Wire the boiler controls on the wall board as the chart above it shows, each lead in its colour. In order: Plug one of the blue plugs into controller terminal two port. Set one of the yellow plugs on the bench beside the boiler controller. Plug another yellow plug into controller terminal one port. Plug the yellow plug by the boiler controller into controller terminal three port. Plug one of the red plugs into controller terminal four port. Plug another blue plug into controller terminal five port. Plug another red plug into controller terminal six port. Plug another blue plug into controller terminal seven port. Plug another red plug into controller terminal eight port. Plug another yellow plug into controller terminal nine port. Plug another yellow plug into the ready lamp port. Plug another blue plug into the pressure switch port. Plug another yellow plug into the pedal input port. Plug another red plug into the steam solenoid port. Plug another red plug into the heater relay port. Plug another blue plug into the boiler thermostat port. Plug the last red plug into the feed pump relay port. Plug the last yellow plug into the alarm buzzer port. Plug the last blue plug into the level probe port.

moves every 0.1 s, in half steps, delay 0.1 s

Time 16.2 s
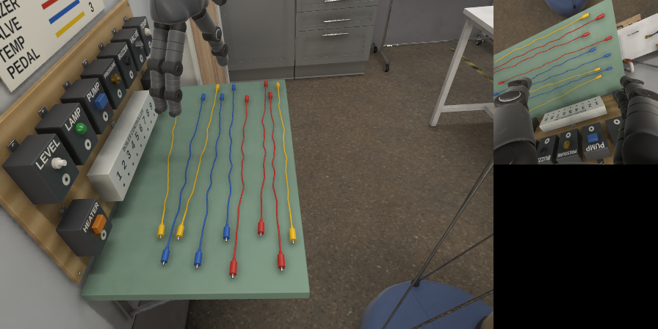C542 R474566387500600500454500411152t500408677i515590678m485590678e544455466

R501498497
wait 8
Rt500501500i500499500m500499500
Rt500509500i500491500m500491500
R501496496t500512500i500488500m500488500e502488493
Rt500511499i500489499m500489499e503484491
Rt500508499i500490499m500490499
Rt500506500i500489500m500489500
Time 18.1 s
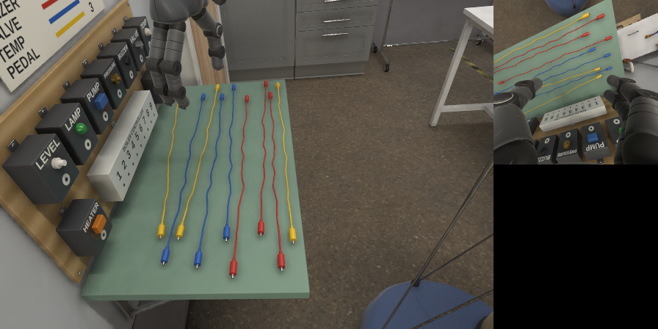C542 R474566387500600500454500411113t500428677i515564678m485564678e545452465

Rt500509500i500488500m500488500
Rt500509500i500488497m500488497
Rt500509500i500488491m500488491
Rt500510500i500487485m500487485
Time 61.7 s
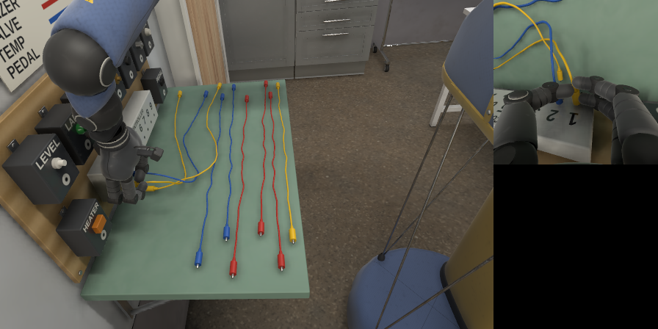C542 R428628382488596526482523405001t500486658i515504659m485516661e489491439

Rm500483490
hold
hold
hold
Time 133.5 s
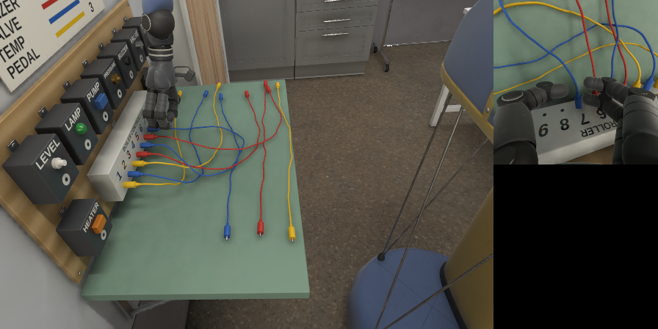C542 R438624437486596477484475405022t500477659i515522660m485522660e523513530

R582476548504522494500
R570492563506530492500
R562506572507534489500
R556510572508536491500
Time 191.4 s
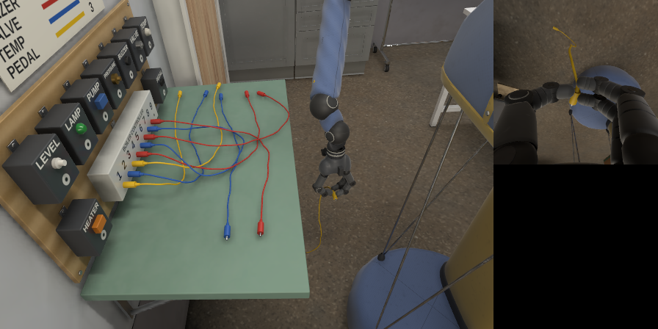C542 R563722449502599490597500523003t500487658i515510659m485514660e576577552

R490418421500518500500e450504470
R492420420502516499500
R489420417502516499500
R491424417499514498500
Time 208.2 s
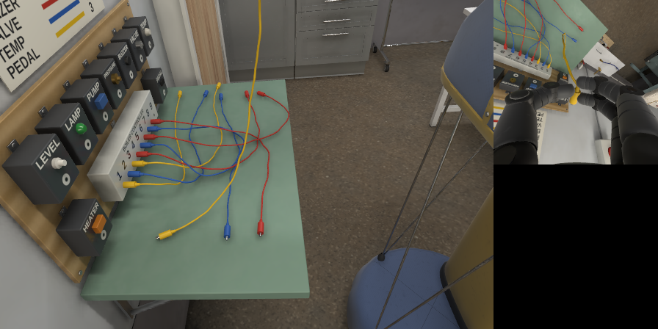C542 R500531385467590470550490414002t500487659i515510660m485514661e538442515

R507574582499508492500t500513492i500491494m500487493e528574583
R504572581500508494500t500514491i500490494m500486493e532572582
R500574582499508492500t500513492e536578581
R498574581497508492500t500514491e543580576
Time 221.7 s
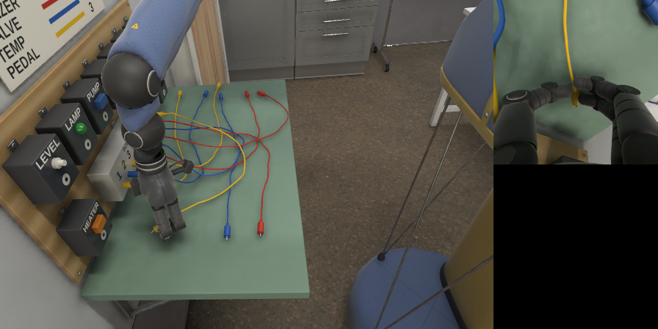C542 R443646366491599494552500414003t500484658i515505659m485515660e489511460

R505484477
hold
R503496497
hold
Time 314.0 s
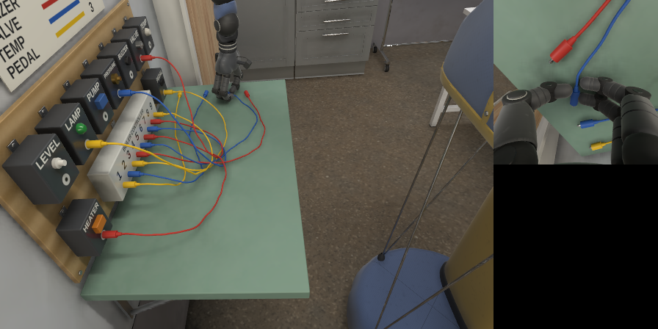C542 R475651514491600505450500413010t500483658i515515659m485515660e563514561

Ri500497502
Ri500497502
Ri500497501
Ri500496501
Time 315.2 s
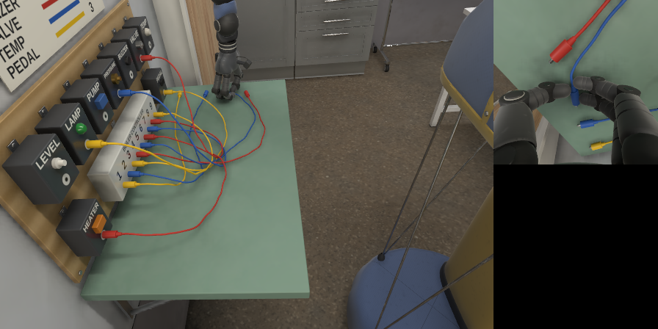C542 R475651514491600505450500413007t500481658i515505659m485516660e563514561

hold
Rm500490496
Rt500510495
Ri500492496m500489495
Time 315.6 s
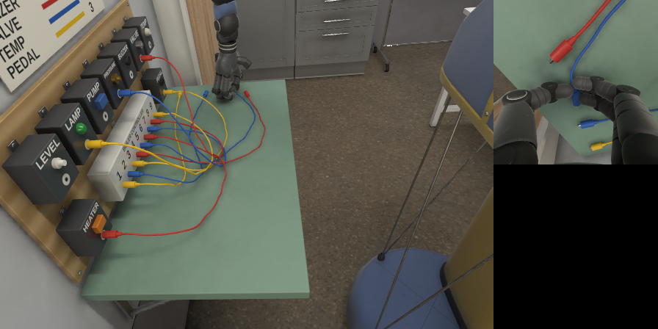C542 R475651514491600505450500413003t500485657i515504658m485516660e563514561

Rt500511495
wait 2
R502492499
R502480499
R503468497t500509495i500493496m500489495
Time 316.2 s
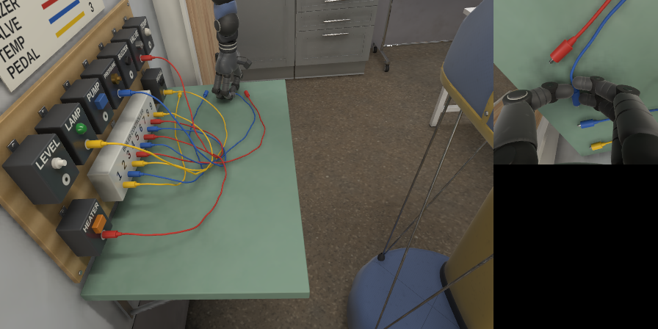C542 R475651514491599505450500413002t500485658i515504659m485516660e563514561

R503464497t500507496i500494497m500491496
R501472497
R502484499
R501494497
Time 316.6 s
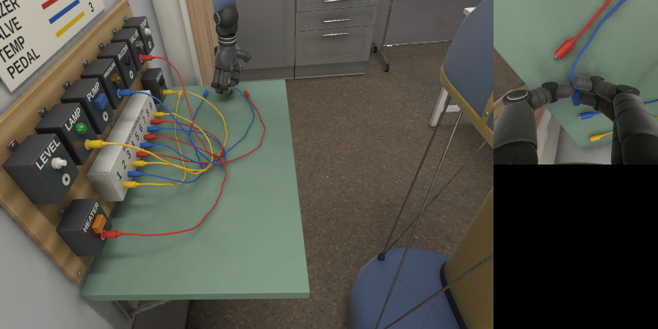C542 R475645514491599505450500413003t500485658i515504659m485516661e565512562

hold
hold
hold
R501476497t500511494i500492495m500488494
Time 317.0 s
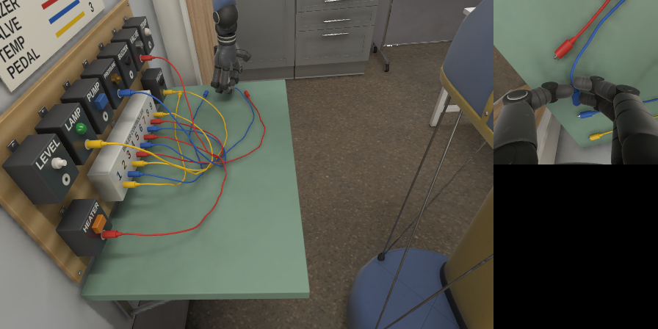C542 R475645514491599505450500413003t500485658i515504659m485516661e565512561

R498452494500498500500i500491495
R487426481500490500500t500512494m500487494e497472497
R476410466500484500500e487464492
R466402455501478502500t500514492i500490494m500486493e473460482
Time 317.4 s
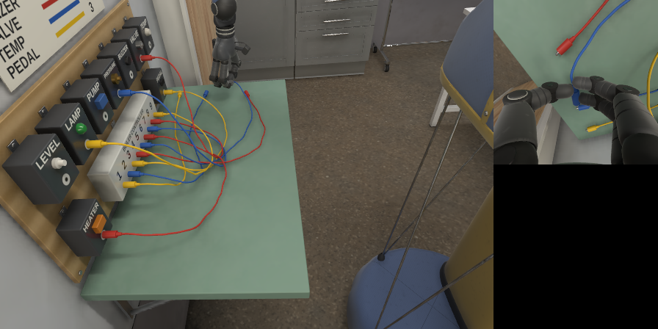C542 R474636513491599505453500412002t500485658i515504659m485516661e566509562

R462402450500476500500t500515491i500488493m500484492
R459404448502476499500t500517490i500486492m500483491
R459402448500476500500
R461404448500474500500t500517489e466456474
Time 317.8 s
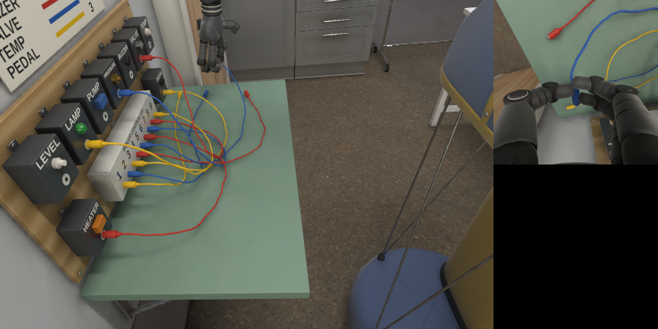C542 R465616503490599503468500405001t500485658i515503659m485515661e560500558

R462404450501474502500t500516490i500488492
R457404449501476502500t500513492i500490494m500486493
R454414452500478500500e461458465
R442436460500482500500i500491494e452444453
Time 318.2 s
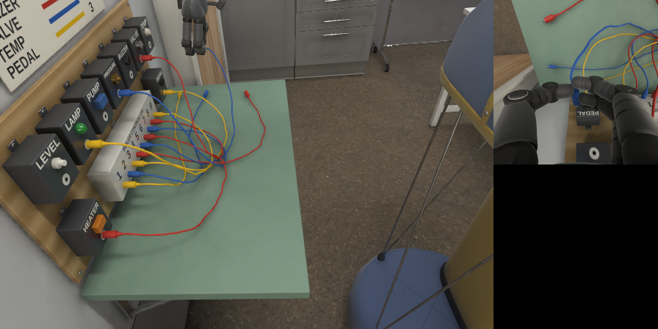C542 R456597493488599501486500401001t500486658i515503660m485516661e553491552

R430464475502488499500t500513493e449452450
R435488488e452480457
R450502496501498502500t500513492i500490494e465498472
R475504500t500515491i500488493m500484492e484506489
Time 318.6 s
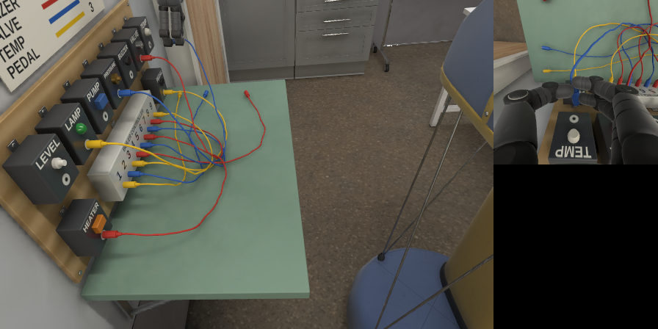C542 R442588487489599501496500400001t500485659i515503660m485516661e543481542

Ri500489493m500485492
Rt500513492i500490494m500486493
hold
hold
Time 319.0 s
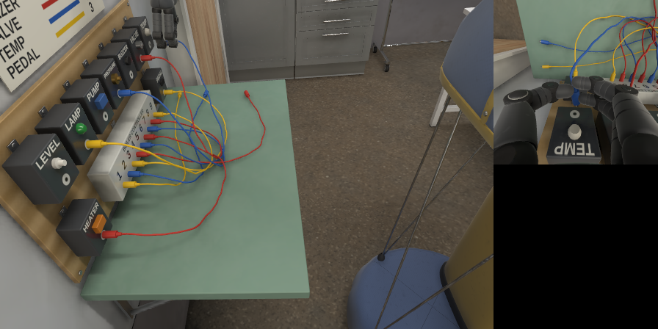C542 R439589488488599501496500400001t500485659i515503660m485515661e541481541

hold
hold
hold
R499496498500506500500
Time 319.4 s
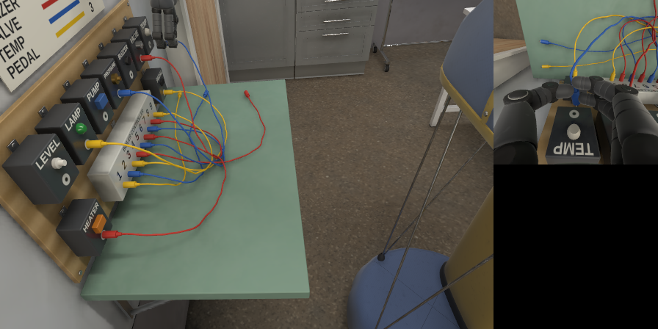C542 R439589487488599501496500400001t500485659i515503660m485515661e541481541

R492496496498512501500
R488498496496518501500
R484498497496520501500
R480496496498514501500
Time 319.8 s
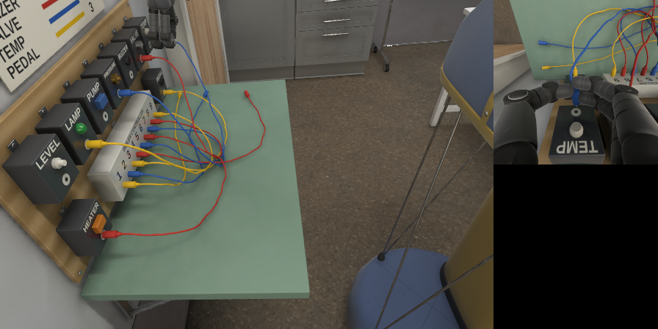C542 R437589487487599500486498401001t500485659i515503660m485515661e540482540

R480496496500508500500
R480496496
R482496498
R482496498t500514492
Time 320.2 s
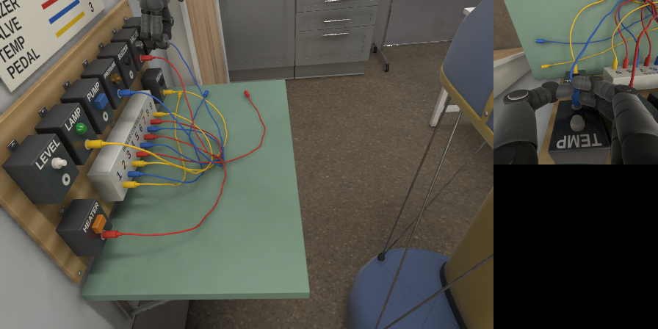C542 R432589487488599500481498402001t500485659i515503660m485515661e537483538

R478498499t500516491i500488493m500484492
R480498498t500517489i500487491m500483490
Rt500518489i500486491m500482490
hold
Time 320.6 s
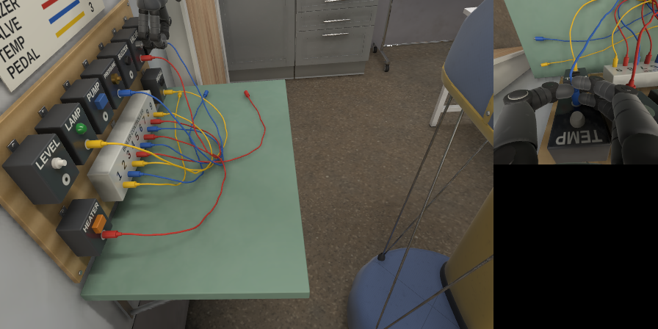C542 R431589487487599500481498402001t500485659i515503660m485515661e535483536

hold
R489498498500500500500
R493498498t500516490i500489492m500484491
R499498498t500507495i500501497m500493495
R504498499t500496500i500513500m500502498
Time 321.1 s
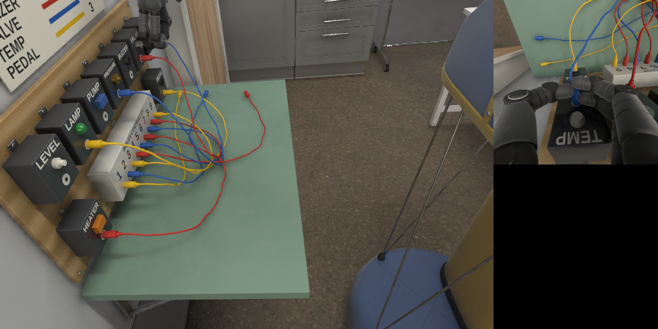C542 R431589487487599500481497402001t500485659i515503660m485515661e536483537

Rt500492501i500513500m500506499
R503496501t500491502i500517501m500506499
Rt500493501i500510501m500506500
R511490501t500498499i500505500
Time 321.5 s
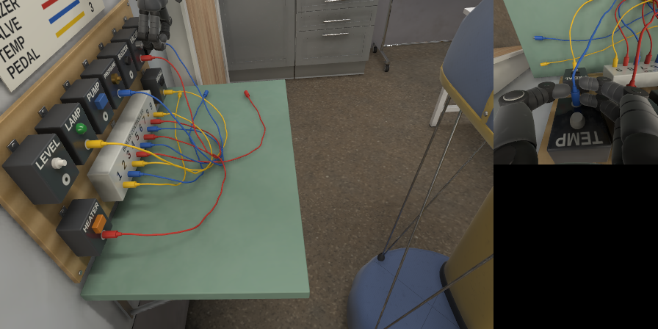C542 R431590488487599500481497402017t500479659i515516659m485519660e537484538

R525484498t500501499m500503500e511492507
R546472499m500501500
R569458498m500499500
R581456502500508500500m500498500e551480533
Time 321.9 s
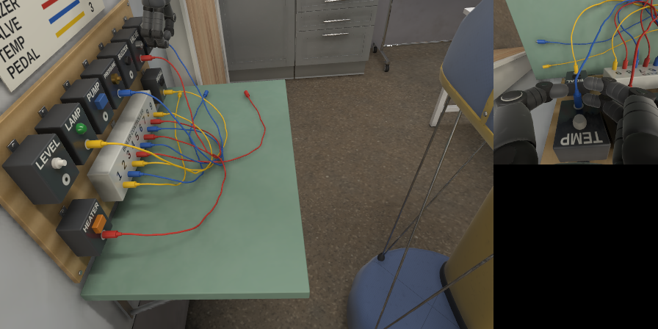C542 R436587488487599500481498402023t500477658i515521660m485523660e540482540

R585474509501520497500e552470529
R577494516501532496500e546486529
R563512519499538496500e534508526
R554524524499540496500e529510522
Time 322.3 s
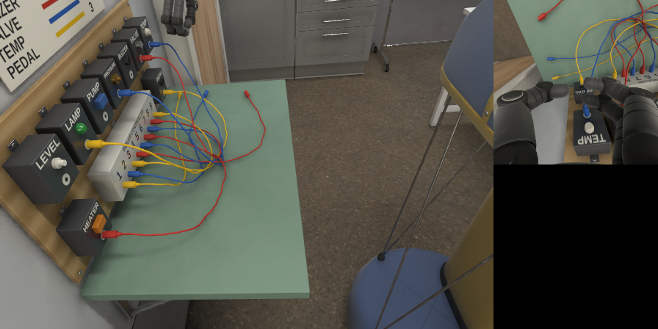C542 R452581490487599502468498405021t500477658i515521660m485521660e552477547

R552526523501538496500e526494514
R554526522501538497500e527500516
R553532520501540497500e527516523
R554540522499540498500e525528523
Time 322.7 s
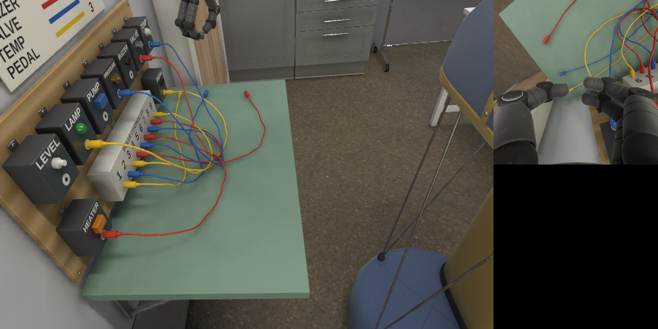C542 R463587495490599505443498418021t500477658i515521660m485521660e558477551

R552546523499538498500
R552552523499538498500
R552556523501538497500
R554564522501540497500
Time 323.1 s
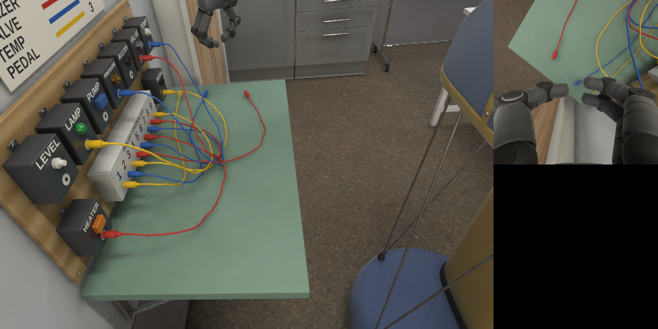C542 R475598501493599507421499438021t500477658i515521660m485521660e564483556

R554570522499540498500e522538520
R549582519499536498500t500496500i500504500m500504500e517540518
R542592518500530500500e508544512
R534600514500524500500m500504500
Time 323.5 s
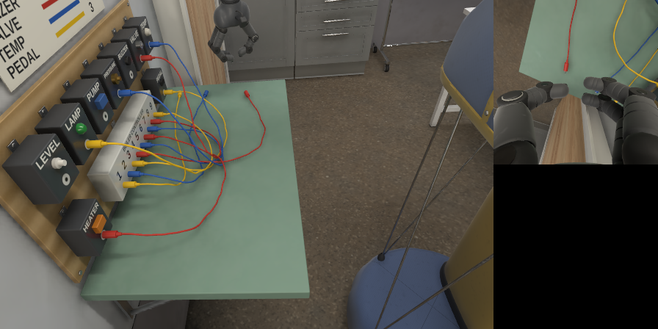C542 R485613506496600509407500463023t500477658i515522660m485522660e568491560

R527600510500518500500
R518588504500512500500t500499500
R509564501e495546504
R504538499e502542506
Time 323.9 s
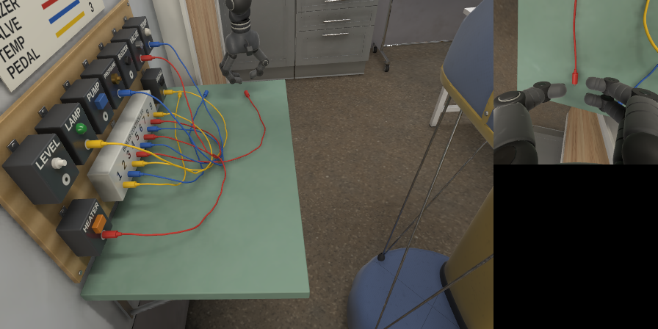C542 R491635508499600510403501477029t500473658i515525660m485526660e566501561

R504514499501500502500
hold
hold
hold
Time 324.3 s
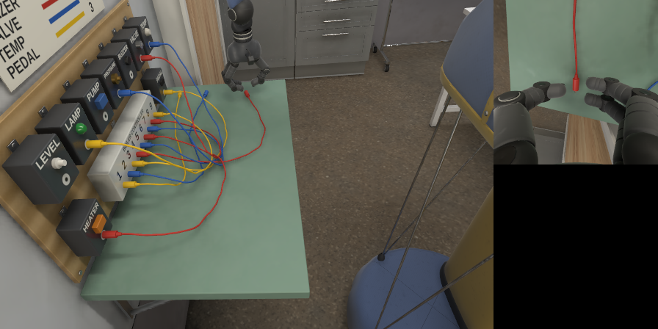C542 R491640508498599510403500477030t500473658i515525660m485526660e566505562

hold
hold
hold
R501514497500498500500t500501500
R501530496500496500500t500504499i500498499m500497499e493528498
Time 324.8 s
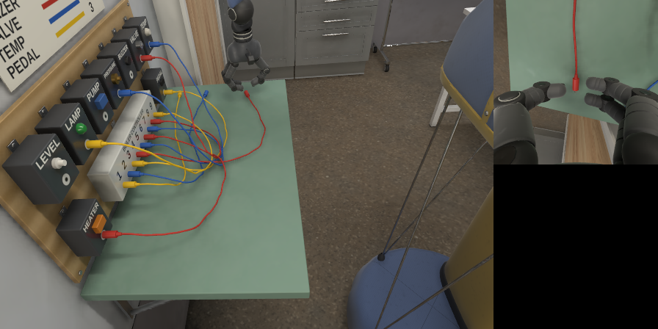C542 R491640508498599510403500477030t500473658i515525660m485526660e566505562

R501538496501496502500t500504500i500497500m500497500e496540499
R501538497t500502499i500498499m500498499e498536501
R501530497t500506497i500495498m500495498
R503524497t500499500i500499500m500499500
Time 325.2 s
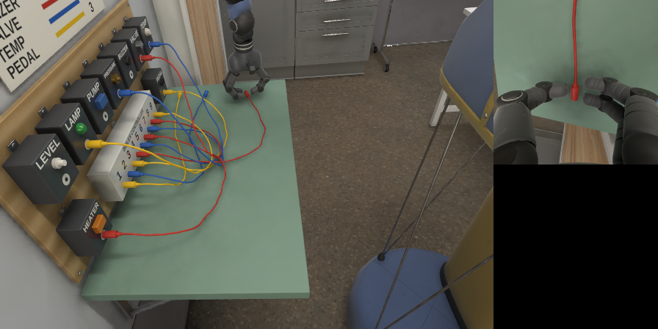C542 R491649508498599510403500475024t500477658i515523659m485523659e565511562

R503512497t500503499i500497499m500496499
Rt500498501i500501501m500501501
Rt500504499i500498501m500497499
Rt500505498i500497500m500496499
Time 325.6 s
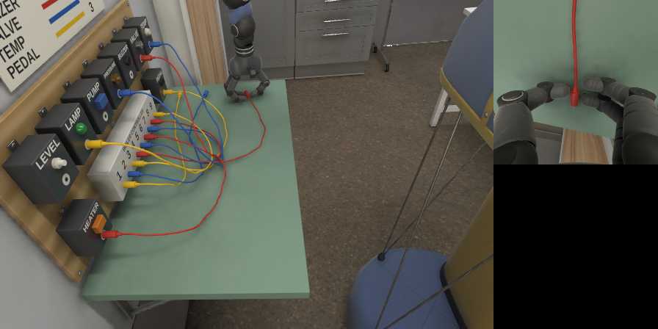C542 R491651508497599510403500475019t500478657i515520657m485521659e565513561

Rt500508497i500494499m500493498
Rt500508497i500493499m500493498
Rt500507498i500493499m500493498
Rt500506498i500494499m500493498
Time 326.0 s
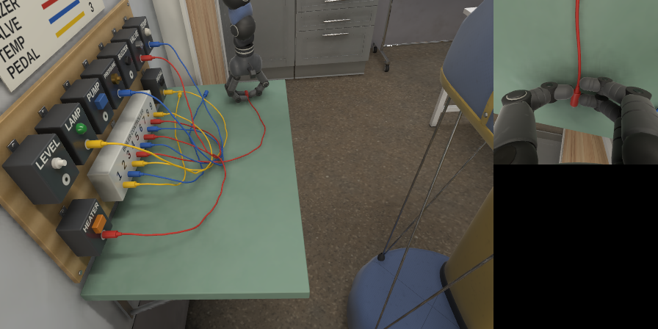C542 R491651508497599510403500475007t500485655i515514657m485516657e565513561

Rt500507497i500495499m500493498
Rt500507497
Rt500506498i500497500m500494499
Rt500507497i500496499m500493498
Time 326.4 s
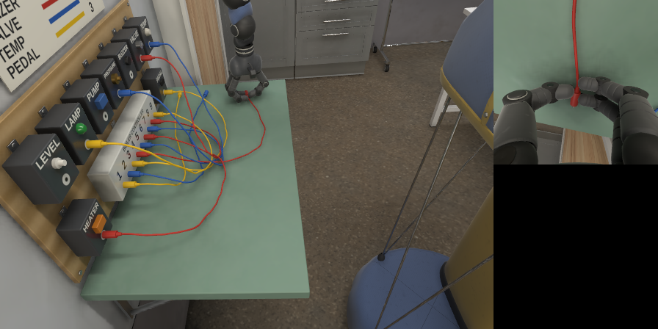C542 R491651508497599510403500475005t500486656i515512657m485515658e565513561

Rt500508496i500494498m500491497
R501496497t500509496
R501486497i500494498m500490497
R501474497t500508496m500491497
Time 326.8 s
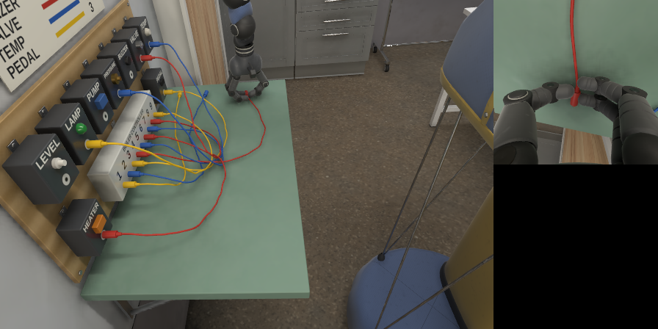C542 R491651508497599510403500475004t500486657i515511658m485515659e565513561

R501466497t500505498i500497499m500494498
R503468497t500504498i500498499m500495498
R503480497i500498499
R501490497
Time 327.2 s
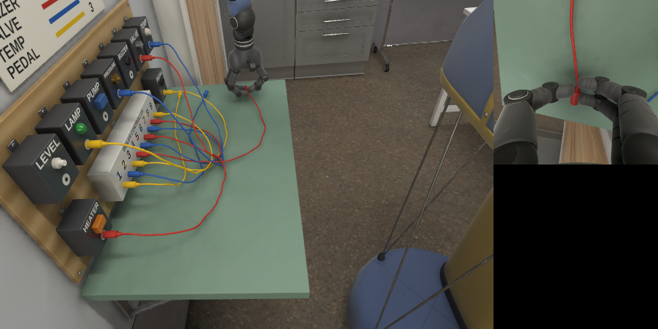C542 R491645508497599510403499475005t500486658i515512659m485515660e567511562

hold
hold
R502478499500498500500t500506497i500497498m500494497
R504456492t500507497i500496498m500492497
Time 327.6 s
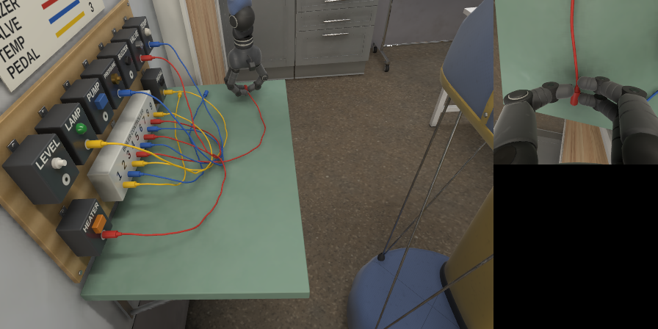C542 R491645508497599510403500475005t500486658i515512659m485515660e567511562

R506438466500490500500i500495498e497476497
R507430439502482499500t500508496e479468488
R504428418502476499500i500494497m500491496e469468483
R506434411499472498500t500510494i500493496m500489495e463472477
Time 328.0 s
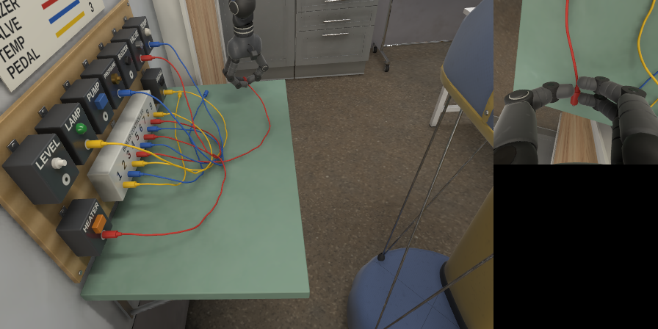C542 R492632499496599510406499466004t500486658i515511659m485515660e566506562

R507436409499472498500t500512493i500492495m500488494e459468474
R507436409500472500500t500514492i500491495m500487494
R507434409500472500500t500515491i500490494m500485493
R505436408499472498500t500517489i500488493m500484491e451456462
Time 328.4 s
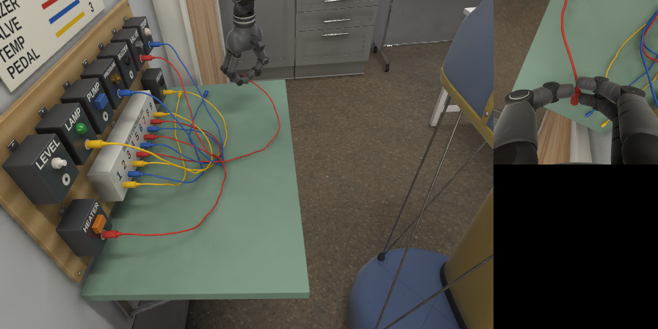C542 R493618480494599509415499447003t500487658i515510659m485515660e557499556

R498438406499470498500m500483491e445432449
R491442404500470500500e442432441
R486444401500470500500e444442441
R478448404500470500500t500516490i500490494m500484492e445434432
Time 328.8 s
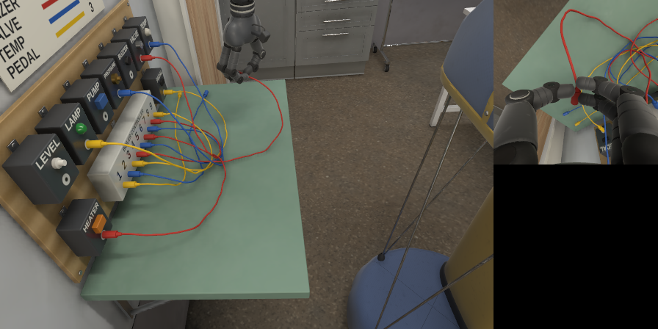C542 R491606461492599508429500430002t500487658i515509659m485515660e545486545

R471452407500470500500t500513492i500492496m500486494e446434427
R464456405500470500500t500512492e447452429
R458464407499470498500t500514491i500491495m500485493e448472433
R452466407498470501500t500512492i500492495m500487493e450480433
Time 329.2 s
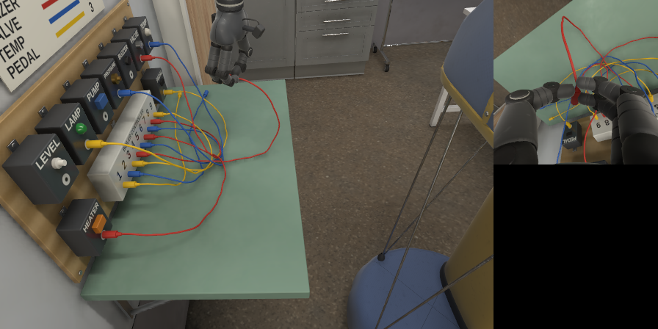C542 R484597441491599507446501416002t500487659i515509659m485515661e532472529

R444470409498472501500e449484431
R441476412500472500500t500513492m500486493e451488430
R437478414501472502500e453494429
R437480414499472503500m500487494e457494430
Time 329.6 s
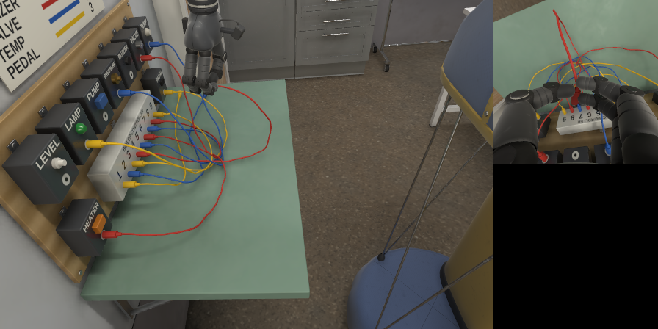C542 R471592422490599504465501406002t500487659i515509659m485515661e521467512

R435480414499472503500e459494429
R433480415499472503500t500514491i500491495m500485493e460496425
R434484417499474503500t500516490i500490494m500484492e464498425
R432486424499476503500t500517488i500488493m500482491
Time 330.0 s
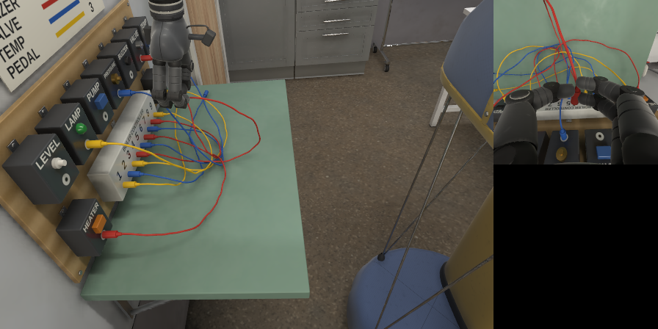C542 R457588404489599502485500401002t500487659i515509659m485515661e511465496

R429494446499484503500
R426502468499490503500
R437508488t500516490i500490494m500484492
R453508497t500518488i500489493m500482491e486512477
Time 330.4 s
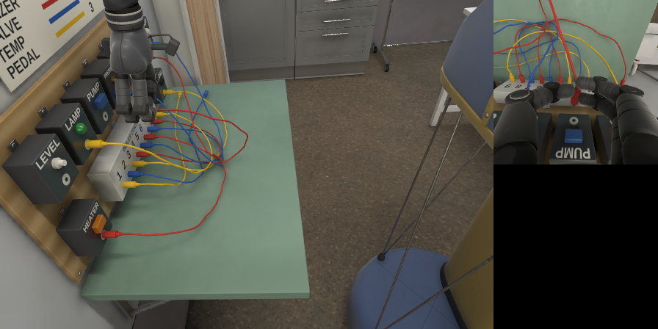C542 R441588394489599500496500400002t500487659i515509659m485514661e505466482

R475504500501500502500
Rt500515490i500491494m500485492
Rt500513492i500492495m500486493
hold
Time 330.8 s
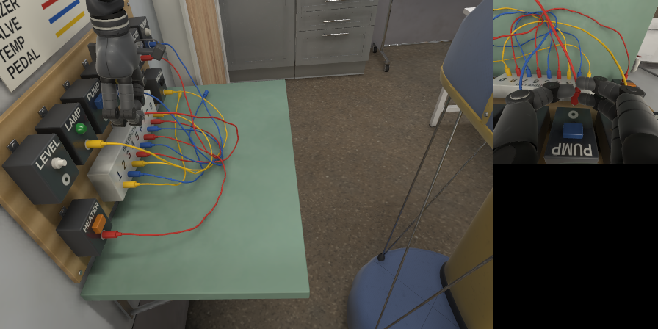C542 R436589394488599500497500400002t500487659i515509659m485515661e503467479

R502498499
hold
hold
hold
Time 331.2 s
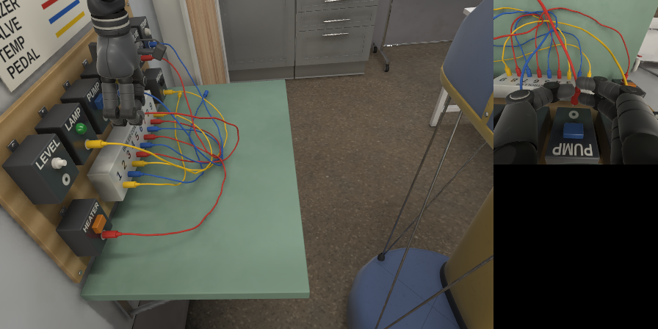C542 R436589394488599500497500400002t500487659i515509659m485515661e503467479

hold
R491496499501494502500
R479496501501490504500
R475496500501492504500
R475498500501494504500
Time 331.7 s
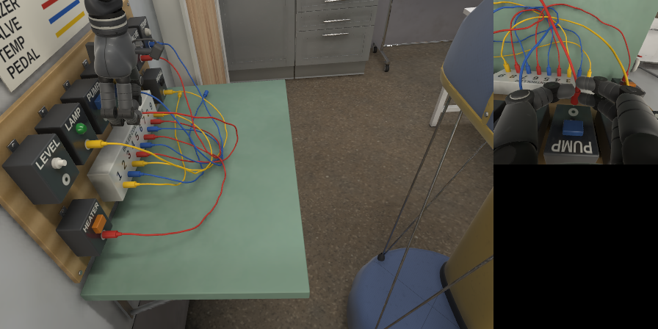C542 R433589395487599500500500400002t500487659i515509659m485515661e503467479

R478498499
R482498498
R483496499t500514491m500485493
R480496498t500515490i500490494m500484492
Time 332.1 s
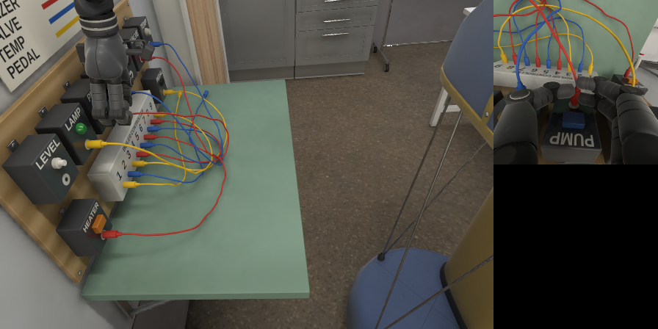C542 R429589395485599500503501400002t500487659i515509659m485514661e503467477

R485498499t500517489i500489493m500483491
Rt500518488i500488493m500482491
hold
hold
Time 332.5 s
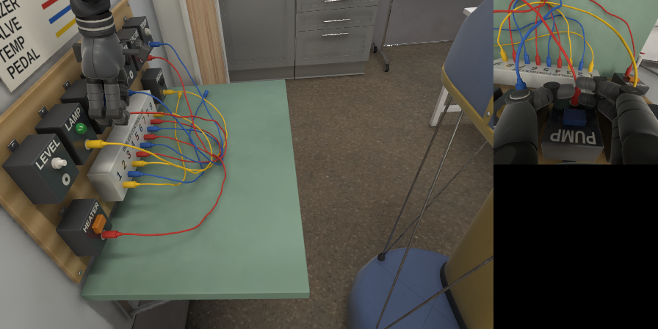C542 R427589395485599500503501400002t500487659i515509659m485515661e502468476

hold
R495496497t500515490i500491494m500484492
R501496497t500506494i500499497m500493495
R502498499t500494498i500509500m500503498
